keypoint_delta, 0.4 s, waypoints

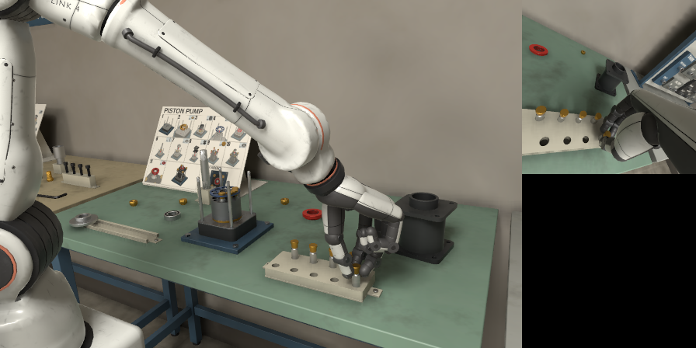R 147 369 656, 0 100 0, 88 0 48, 5, tips 22 53 176, 34 80 178, 9 80 178, -14 57 91, -30 56 82. Base. Camera 432, -2 28 96, 100 5 0

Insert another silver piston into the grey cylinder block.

R500482500505500502496500497t501512497i499495498m500493497r500501494l501502495 B500500500
